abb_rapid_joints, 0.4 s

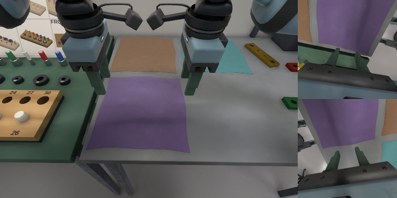R joints 139 28 -87 103 106 -97 -13, 476 -93 109, 0 1 -100, 100 0 0, 48. L joints 146 30 -96 104 110 -91 -18, 477 110 109, 0 0 -100, -100 1 0, 48. Torso joints 312. Base. Head 0 50. Camera 220 0 348, 64 0 -77, 0 -100 0
T_ROB_R: MoveAbsJ [139.0,28.2,-86.7,103.1,106.0,-96.6,-13.5], vmax, fine, tool0;
T_ROB_R: g_MoveTo 47.8;
T_ROB_L: MoveAbsJ [146.2,30.3,-95.6,104.0,110.4,-91.4,-17.8], vmax, fine, tool0;
T_ROB_L: g_MoveTo 47.9;
Set_torso [311.7];
Set_base [0.0,0.0,0.0];
Set_head [0.0,49.9];

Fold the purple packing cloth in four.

T_ROB_R: MoveAbsJ [134.3,27.8,-90.8,105.6,100.5,-91.0,-11.9], vmax, fine, tool0;
T_ROB_L: MoveAbsJ [141.8,32.1,-100.2,106.9,104.7,-85.5,-18.4], vmax, fine, tool0;
Set_base [0.0,-0.2,0.0];
